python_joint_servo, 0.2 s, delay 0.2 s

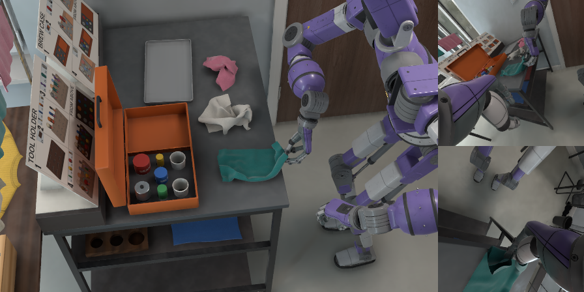R joints 67 25 -87 121 24 -75 -70, 369 45 814, 81 10 -57, -54 47 -70, 0, tips 6 54 120, 21 44 123, 4 68 125, -12 54 121. L joints 114 115 -115 122 117 -42 -66, 282 368 902, 6 -7 -100, -64 77 -9, 30, tips 15 -24 125, 21 -69 125, 4 -69 125, -12 -70 122. Torso joints 447. Base. Camera 709 1197 2507, -6 -58 -81, -99 13 -2
right.servo_j([1.162, 0.440, -1.516, 2.111, 0.413, -1.312, -1.230])
right.gripper.move(0.000)
right.move_thumb(0.006, 0.054, 0.120)
right.move_index(0.021, 0.044, 0.123)
right.move_middle(0.004, 0.068, 0.125)
right.move_ring(-0.012, 0.054, 0.121)
left.servo_j([1.985, 2.014, -2.010, 2.132, 2.039, -0.729, -1.147])
left.gripper.move(0.030)
left.move_thumb(0.015, -0.024, 0.125)
left.move_index(0.021, -0.069, 0.125)
left.move_middle(0.004, -0.069, 0.125)
left.move_ring(-0.012, -0.070, 0.122)
torso.move(0.447)
base.move(0.000, 0.000, 0.000)

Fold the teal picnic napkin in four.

right.servo_j([1.083, 0.442, -1.594, 2.139, 0.169, -1.312, -1.174])
right.move_thumb(0.018, 0.072, 0.112)
right.move_index(0.019, 0.033, 0.118)
right.move_middle(0.004, 0.062, 0.123)
right.move_ring(-0.012, 0.053, 0.121)
left.servo_j([1.985, 2.013, -2.011, 2.132, 2.040, -0.728, -1.147])
left.move_thumb(0.015, -0.024, 0.124)
left.move_index(0.021, -0.070, 0.125)
left.move_middle(0.004, -0.070, 0.125)
